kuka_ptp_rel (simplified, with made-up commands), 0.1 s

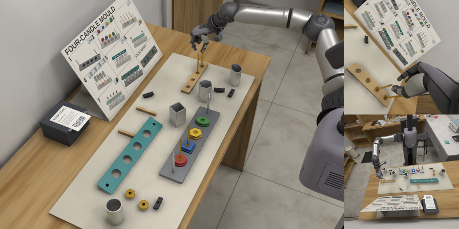R joints 125 61 49 75 -78 -49 10, 598 -373 137, 0 0 -100, 100 -1 0, 7, tips 13 26 105, 13 53 106, 6 37 62, -8 34 55. Torso joints 684. Base. Camera 162 777 1063, 30 -63 -72, -90 -43 0

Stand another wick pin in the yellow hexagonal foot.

PTP_REL {A1 -0.57, A2 0.40, A3 -0.51, A4 0.78, A5 -0.56, A6 1.20, A7 0.56}
GRIP(6.9)
